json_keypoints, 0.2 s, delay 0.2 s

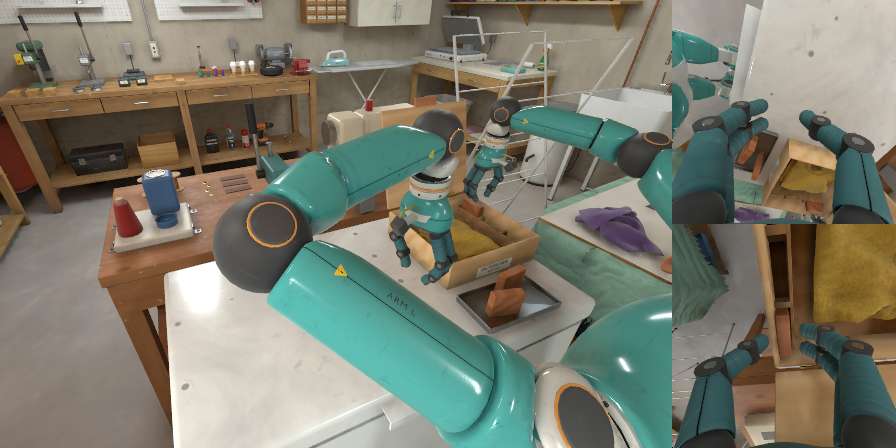R 654 -262 956, 5 2 -100, 3 100 2, 33, tips 0 -26 146, 12 25 147, -12 25 147. L 383 160 1030, 0 -1 -100, 95 30 -1, 34, tips 0 26 146, 12 -25 146, -12 -25 147. Base. Camera -3 492 1424, 77 -35 -53, -42 -91 0
{"right": {"points": [647.5, -263.4, 1075.8, 653.2, -288.2, 955.5, 654.9, -234.9, 956.4], "thumb": [0.0, -25.5, 145.6], "index": [11.5, 24.5, 147.1], "middle": [-11.5, 25.1, 146.6]}, "left": {"points": [383.1, 160.9, 1150.2, 408.4, 168.2, 1030.0, 356.8, 151.8, 1030.3], "thumb": [0.0, 26.0, 145.6], "index": [11.5, -25.3, 146.5], "middle": [-11.5, -25.2, 146.6]}, "base": [0.0, 0.0, 0.000]}

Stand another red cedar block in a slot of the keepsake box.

{"right": {"points": [646.4, -263.1, 1088.2, 651.2, -288.4, 968.0, 652.8, -234.7, 968.7], "thumb": [0.0, -25.8, 145.6], "index": [11.5, 25.0, 147.2], "middle": [-11.5, 25.4, 146.7]}, "left": {"points": [383.1, 160.9, 1150.1, 408.4, 168.2, 1029.9, 356.9, 151.8, 1030.3], "index": [11.5, -25.8, 146.6], "middle": [-11.5, -25.0, 146.6]}, "base": [0.0, 0.2, 0.000]}
